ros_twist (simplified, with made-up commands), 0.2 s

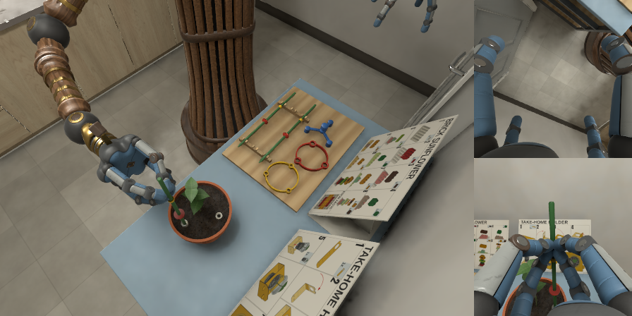R 872 -264 332, 76 65 1, 45 -52 -73, 3, tips 0 -11 176, 12 1 177, 2 11 176, -11 -1 176. L 331 601 295, 0 -1 -100, 37 -93 1, 195, tips 0 110 179, 110 0 179, 0 -110 179, -110 0 179. Base. Camera 1127 -158 859, -50 10 -86, 21 98 0

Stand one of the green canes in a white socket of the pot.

right_twist: {linear: {x: 0.000, y: 0.000, z: 0.000}, angular: {x: 0.00, y: 0.00, z: 0.00}}
right_gripper: {position: 0.000}
right_thumb: {thumb_x: 0.000, thumb_y: -0.030, thumb_z: 0.016}
right_index: {index_x: 0.041, index_y: 0.002, index_z: 0.031}
right_middle: {middle_x: -0.001, middle_y: 0.042, middle_z: 0.032}
right_ring: {ring_x: -0.044, ring_y: -0.001, ring_z: 0.029}
left_twist: {linear: {x: 0.000, y: 0.000, z: 0.000}, angular: {x: 0.00, y: 0.00, z: 0.00}}
left_gripper: {position: 0.195}
left_thumb: {thumb_x: 0.000, thumb_y: 0.000, thumb_z: 0.000}
left_index: {index_x: 0.000, index_y: 0.000, index_z: 0.000}
left_middle: {middle_x: 0.000, middle_y: 0.000, middle_z: 0.000}
left_ring: {ring_x: 0.000, ring_y: 0.000, ring_z: 0.000}
cmd_vel: {linear: {x: 0.000, y: 0.000}, angular: {z: 0.00}}
